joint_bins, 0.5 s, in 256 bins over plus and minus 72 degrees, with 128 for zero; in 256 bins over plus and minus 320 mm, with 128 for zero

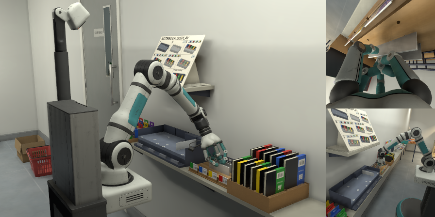R joints -14 28 103 -38 53 41, 615 14 67, 16 -47 -87, 98 0 18, 19, tips 0 -20 143, -14 4 118, 10 13 147, -10 14 147, 20 7 91. Torso joints 559. Base. Camera -464 -1158 637, 53 82 -19, 84 -55 -2

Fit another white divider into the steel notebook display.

128 130 128 127 126 130 31 128 128 128 128 128 128 128 128 128 128 128 128 128 128 128 128 128 128 128
